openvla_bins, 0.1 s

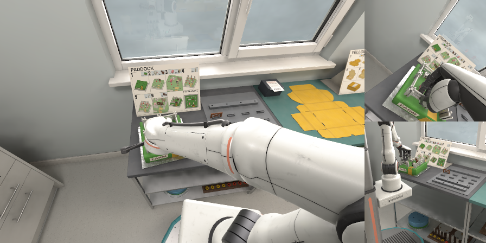R -117 99 714, -1 60 80, -26 -77 58, 4, tips 21 54 177, 34 79 178, 9 79 178, -14 60 80, -31 59 73. Base. Camera 744, 0 -65 -76

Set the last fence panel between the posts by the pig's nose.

130 119 121 128 128 128 12 128 128 128 128 128 128 128 129 128 128 128 128 128 128 128 128 128 128
